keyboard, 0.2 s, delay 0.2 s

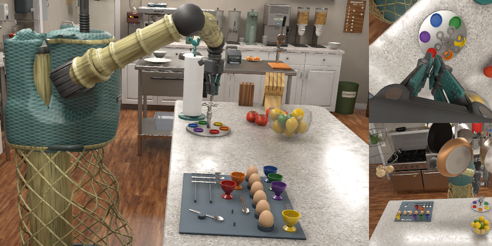R 148 449 2111, -1 100 0, 78 1 63, 6. Base. Camera 665, 1 28 96, 100 -4 0

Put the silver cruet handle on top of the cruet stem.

> a1 f9 w17 q1 x6
